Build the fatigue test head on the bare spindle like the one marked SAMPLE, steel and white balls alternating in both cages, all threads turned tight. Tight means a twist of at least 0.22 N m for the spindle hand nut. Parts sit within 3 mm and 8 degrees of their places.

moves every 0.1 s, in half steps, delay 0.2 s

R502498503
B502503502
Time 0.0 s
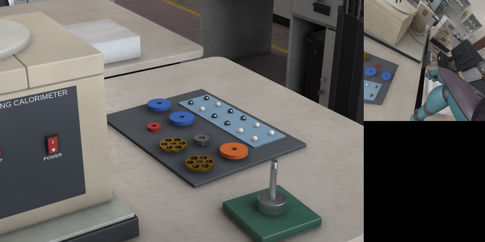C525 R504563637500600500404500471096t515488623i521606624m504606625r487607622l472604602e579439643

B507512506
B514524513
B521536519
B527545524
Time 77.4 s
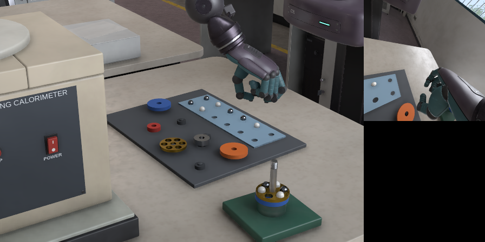C525 R542625537500600500596500471009t518530606i518564608m506544574r490540566l478539559e568504545

R493544631500518500500
R493558624502518499500
R495574609502518499500
R495586587501518502500
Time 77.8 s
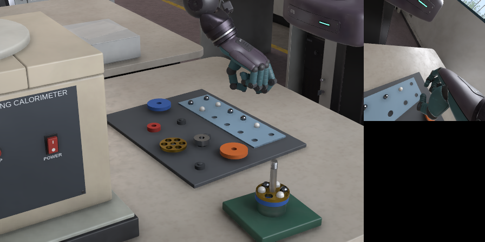C525 R541632562500600499591500459009t518530606i518564608m506544574r490540566l478539559e556507548

R498586559501514502500
R500576533
R501554516500504500500
R500530507
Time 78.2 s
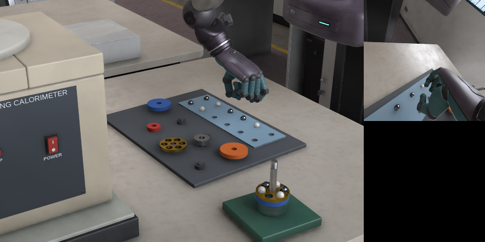C525 R540645573500600500588500452009t518530606i518564608m506544574r490540566l478539559e543519550

hold
R501502502
hold
hold
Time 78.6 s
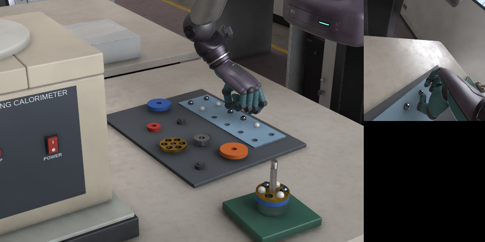C525 R540650574500600500587500451009t518530606i518564608m506544574r490540566l478539559e540523550

hold
R502510499
R502518499t500505500i500495500
R502524499
R500520500i500495500
R501514502i501495500
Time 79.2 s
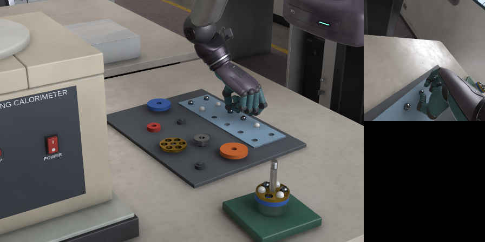C525 R540652573500600500587500451006t518532606i518562608m506544574r490540566l478539559e540525549

Ri501495500
Rt500497500i500499500
R501502502t500500498i500498498
R499502503t500504497i500497497m500500497r500500497l501500498
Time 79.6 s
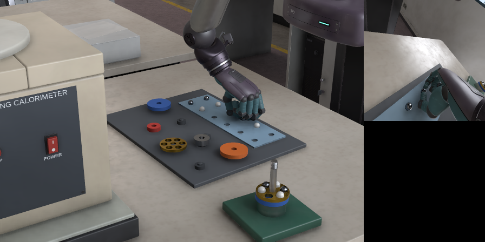C525 R540654573500600500587500451002t518534607i519558609m506544574r490540566l478539559e539526549

R499500503t501506497i501496497
Rm500500497l501501497
R501494502i501494497m500500497r500500497
R501490502t500505498m500500497l500500498
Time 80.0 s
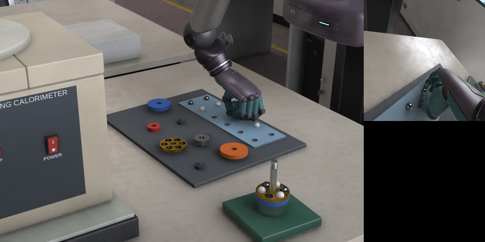C525 R540654573500600500587500451002t518534605i518558607m506544571r490540563l479539558e539526549

R501484502m500500497r500500497l500500498
R501480502i501494498m500500497r500500497l500500498
R501476502
R501474502m500500497r500501497l500501498
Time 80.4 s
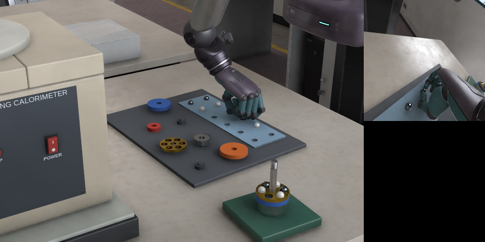C525 R540653573500600500587500451002t518534606i518558607m506544568r491540560l479540555e540524549

R501474502
R501480502
Ri501494497m500501498r499501499l500501498
hold
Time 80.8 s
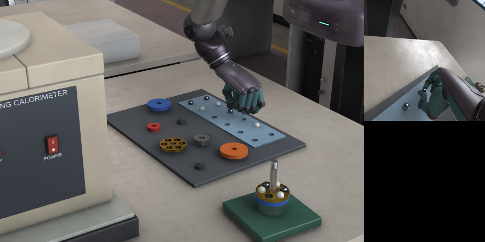C525 R540648573500600500587500451002t518534606i518558608m506544564r491541557l479541553e541521550

hold
Rr500501499
hold
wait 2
R499500503
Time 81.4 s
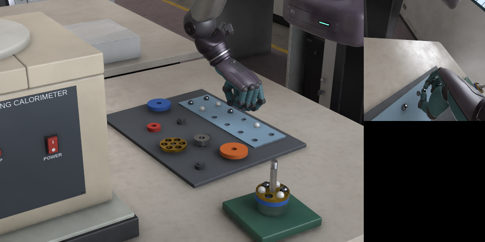C525 R540648573500600500587500451002t518534606i518558608m506545563r490543556l478542551e542521550

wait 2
R502472496
R501442487
R501414461
R500404435
R502410405
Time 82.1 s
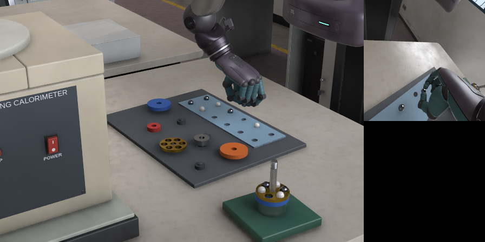C525 R540641571500600500587500451002t518534606i518558608m506545563r490543556l478542551e546514550

R502424386
R502444372
R501458363500502500500
R501470360e556496475
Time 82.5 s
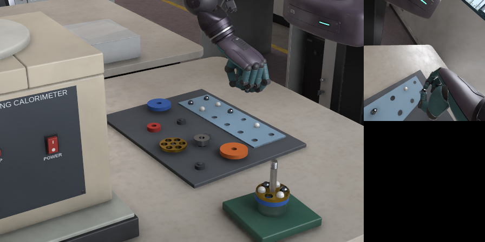C525 R540627554500600500587500451002t518534606i518558608m506545563r490543556l478542551e560503549

R502476357
R502484357
R501488356
R501492356
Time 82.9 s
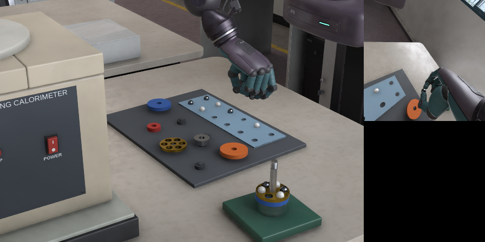C525 R540623527500600501587500450002t518534606i518558608m506545563r490543556l478542551e569503545

R501492356
R502492357
R502492357
R500494359
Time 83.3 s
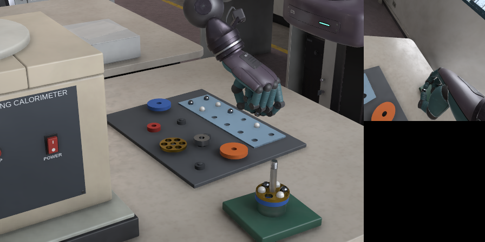C525 R540622505500600501587500450002t518534606i518558608m506545563r490543556l478542551e572509540

R502496357
R500502359497502499500
R503514366
R503546402
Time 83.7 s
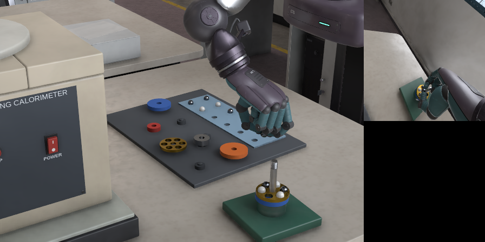C525 R540622481500600501587500450002t518534606i518558608m506545563r490543556l478542551e572518533

R504576445
R502586482
R501574502
R502546506
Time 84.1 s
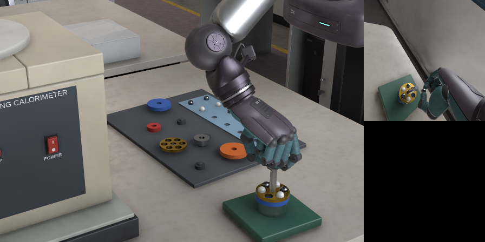C525 R541633468501600501587500450002t518534606i518558608m506545563r490543556l478542551e569532528

hold
R502506503
hold
hold
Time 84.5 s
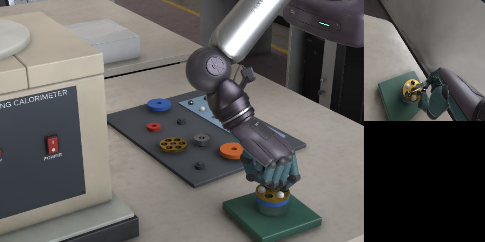C525 R541638468500600500586500450002t518534606i518558608m506545563r490543556l478542551e568535528

hold
R501506504
R499512506
R499516506
R501516504
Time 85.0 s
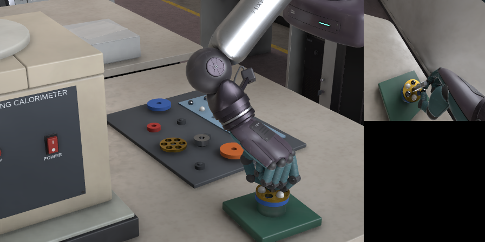C525 R541639469500600500586500450002t518534606i518558608m506545563r490543556l478542551e568536528

R502512503
R502508503t500504499i501495497
R501504502t500501499i500498499
R501502502t500499500i500501500
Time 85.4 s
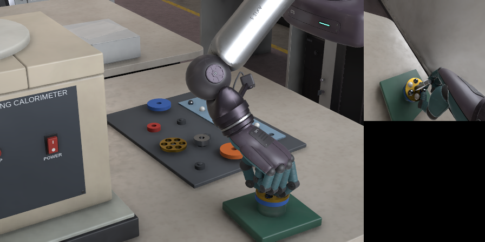C525 R541641469500600500586500450003t518534606i518558608m506545563r490543556l478542551e568537527

Rt500496501i499504500
Rt500496500
Rt500498500i499504500m500499502r500499502l500499501
R501494504i500502500
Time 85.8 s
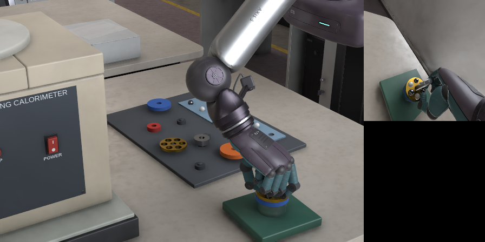C525 R541642469500600500586500450007t518531607i518561608m506545563r490543556l478542551e567538527

R499474503
R500450500t500501500m500500501r500500501l500500501
R499418498m500500505r500500503l500500502
R499398498m500500506r500500504l501499505
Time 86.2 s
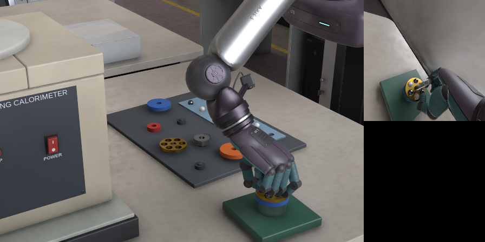C525 R541639469500600500586500450008t518531606i518563608m506544565r490541558l478541552e568536528

R499394498m500500506r500499503l501500504
R499406498m500500505r500500502l500500503
R500436500r500500502l500500502
Rr500500502
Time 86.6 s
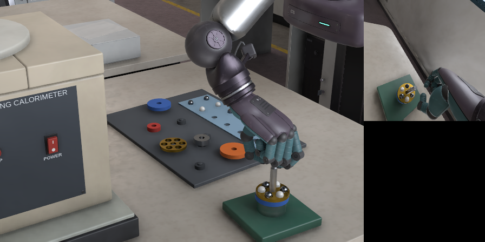C525 R541623468500600500586500450007t518531606i518563608m506544572r490541562l478540556e571526530

R499488503m500500501r500500502
Rr500500502l500500501
hold
Rr500500502
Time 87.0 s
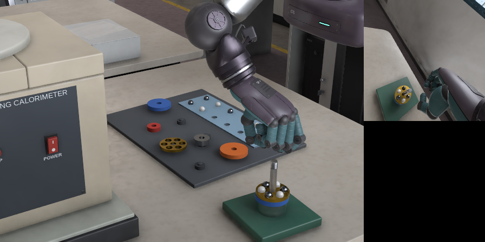C525 R541619468500600500586500450007t518531606i518563608m506544574r490541565l478540558e571524531

Rt500499501i500501502m500500501
Rt500492509i499510511m499501510
Rt501481517i500524517m498514535l501499501
Rt500468516i503535513m499537547r500499500
Rt499469509i506531505m501558539
Rt498475501i506518500m502545518
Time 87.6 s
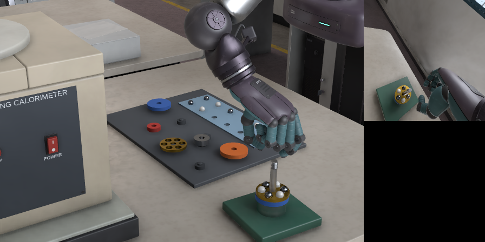C525 R541619468500600500586500450030t518519619i517580623m505548598r490541566l478539559e571524531

Rt497487498i504507499m501527502
Rm500512499
Rt499498499
Rm500503500
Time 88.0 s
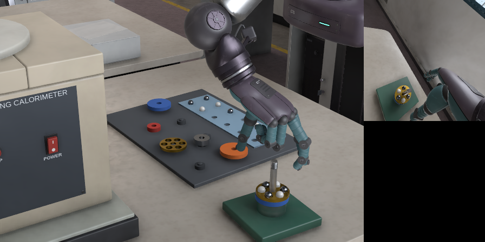C525 R541619468500600500586500450096t515489623i524606624m506603625r490540566l479539559e571524531

R499498510500504500500t500513501i500492501m500490500
R496496534501510502500t500517502i500488501m500488500
R493496562501518502500t500516501i500487500m500488500
R488498591498528501500t500506500i500490500m500489500
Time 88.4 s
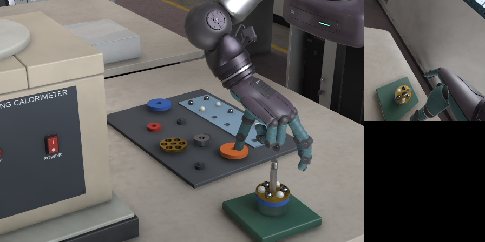C525 R540619468500600500586500449091t515495624i524600626m506601625r490540566l479539559e571523531

R485504613500538500500t500503500i500495500m500495500
R481506625500544500500i500497500m500495500
R483508631500546500500m500498500
R483510631500546500500i500499500
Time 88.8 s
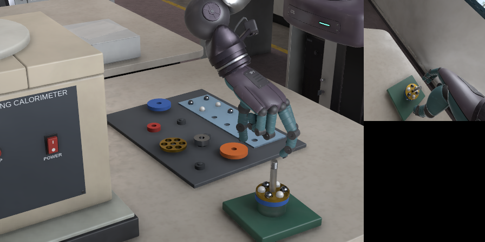C525 R538619485500600500574500433068t515506625i524588625m506589625r490540566l479539559e573512537

R483514631500546500500
R481520632500546500500
R484530628500546500500
R485546622500548500500
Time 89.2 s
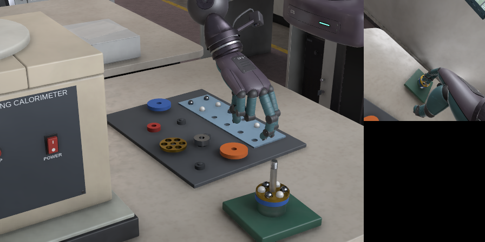C525 R535622507500600499553499416066t515506625i524588625m506587625r490540566l479539559e572504543

R486560610502546499500
R487576590502544499500
R491582566503538501500e456548481
R496576541501526502500e462556475
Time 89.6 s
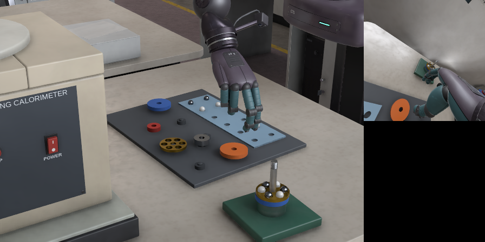C525 R532629523500600499532499405066t515506625i524588625m506587625r490540566l479539559e565504546

R498562523501514502500e473550477
R499538510
hold
hold
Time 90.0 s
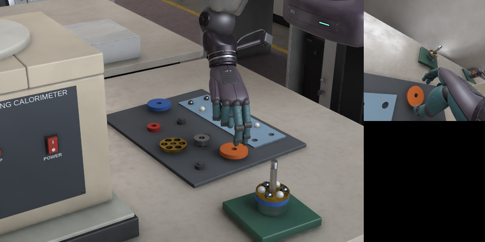C525 R531641530500600500518500402066t515506625i524588625m506587625r490540566l479539559e560512542

hold
R501510502
R500522500
R500530500
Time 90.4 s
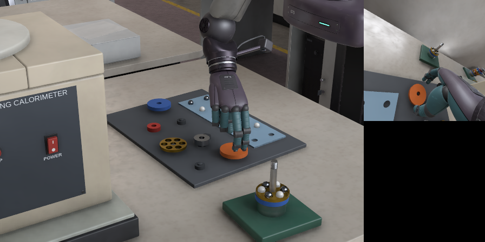C525 R531643530500600500518500402066t515506625i524588625m506587625r490540566l479539559e560513542

R500530500t500504500i500495500m500495500
R501524502
R502518503t500504500i500495500m500495500
R501510502t500504500i500495500m500495500
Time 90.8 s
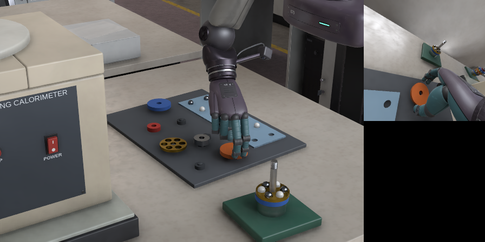C525 R531648530500600501518501402059t515509625i524583625m506583625r490540566l479539559e557517540

Rt500504500i500495500m500495500
Rt500504500i500495500m500495500
R499500503t500499500i500499500m500499500
Rt500505499i500498499m500498499r500500499
Rt500511499i499496500m500495499r500500497l500500498
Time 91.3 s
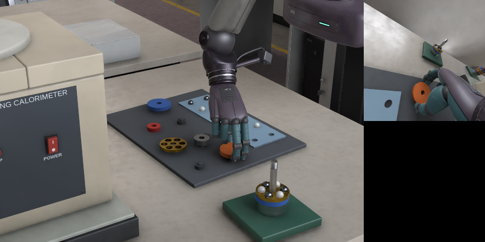C525 R531649530500600500518500402053t516511625i524579625m506580626r490540566l479539559e557519540

Rt500515498i499493499m500493498l501500497
R501498502r500500497
R501496502t500515498i500491499m500491498r500500497l501501497
R501492502r500500497
R501482502r500500497l500500498
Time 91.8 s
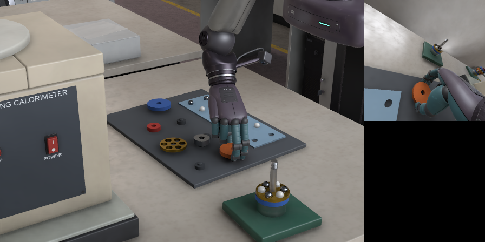C525 R531649530500600500518500402051t515513624i524579625m506579625r490540562l479539556e557519540

R501472502t501515498i499492499r500500497l500500498
R502462503
R502456503r500501498l500501498
R499466503
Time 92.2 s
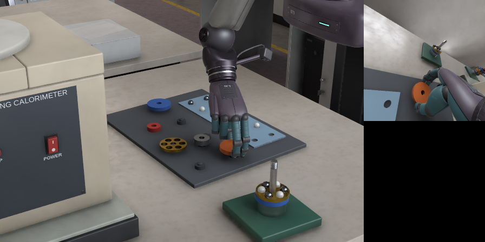C525 R531646530500600500518500402051t515513624i524578625m506579625r491540559l479540553e558516541

hold
R499492503r499501499l500501499
R501496502
hold
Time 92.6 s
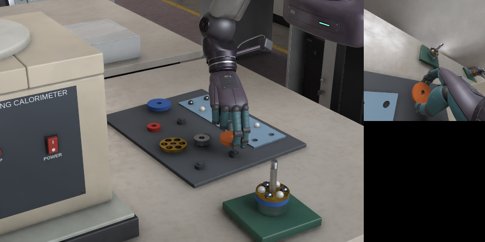C525 R531642530500600500518501402051t515513624i524578625m506579625r490541557l478541552e560512543

Rt502515498r500501499l500501499
R503484501
R501460497e521472510
R505432485e539450520
R508412468e555436526
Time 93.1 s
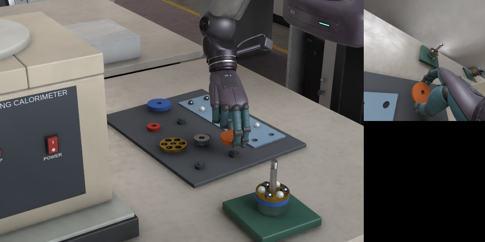C525 R531640530500600500518500402051t516513624i524578625m506578625r490542556l478542551e561510543

R515408442
R519416420
R523432401
R526450387
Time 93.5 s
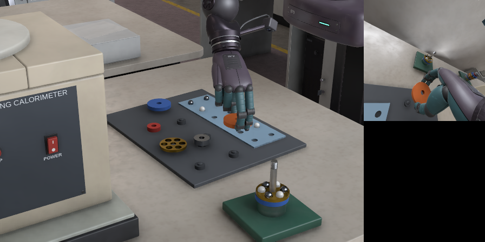C525 R533626522500600500518500402051t516513624i524578625m506578625r490542556l478542551e571500548

R528466379t500516498r500501499
R529478376
R530484375e536522471
R531488377e536528467
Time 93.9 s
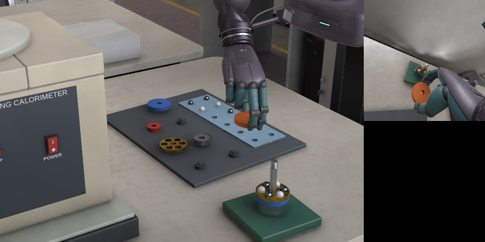C525 R537620502500600501518501402051t516513624i524578625m506578625r490543556l478542551e578498547

R529492383
R526498397
R520506417
R515516442497500499500
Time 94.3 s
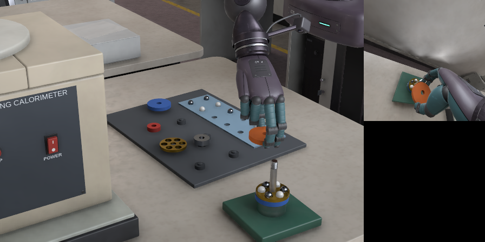C525 R542619482500600501518501402051t516513624i524578625m506578625r490543555l478542551e584503541

R510516467
R503512486
R501504497
hold
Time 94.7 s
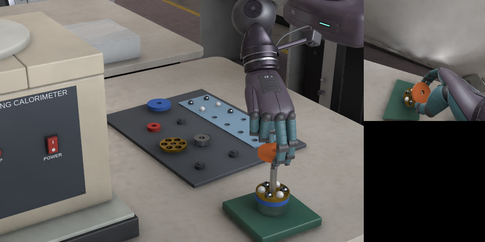C525 R544622474500600500518500402051t516513624i524578625m506578625r490543555l478542551e584507538

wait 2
Rt499515498m500493499
hold
R501494504
hold
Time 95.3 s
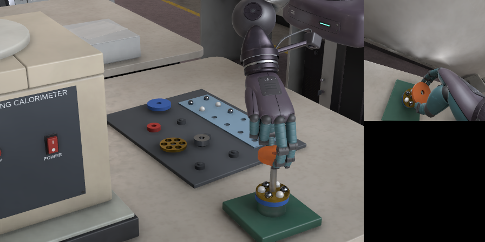C525 R544622474500600500518500402051t515513624i524578625m506579625r490543555l478542551e584507538

hold
hold
Rt502515498m500492498
hold
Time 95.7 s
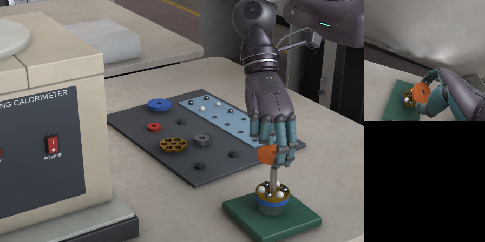C525 R544622474500600500518500402051t514513624i524578625m506579625r490543555l478542551e584507538

hold
R501500502
R502504503
R502508503
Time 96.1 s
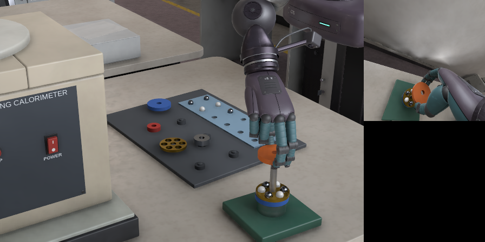C525 R544622474500600500518500402051t515513624i524578625m506579625r490543555l478542551e584507538

R502508503
R501510502
R501508502
hold
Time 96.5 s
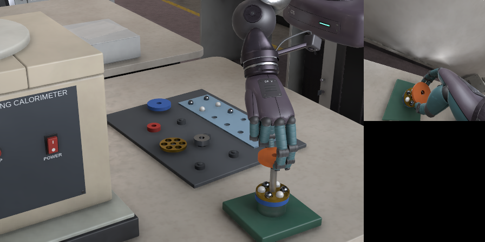C525 R544623474500600500518500402051t515513624i524578625m506579625r490543555l478542551e584508537

hold
hold
hold
R502514503
R501532502
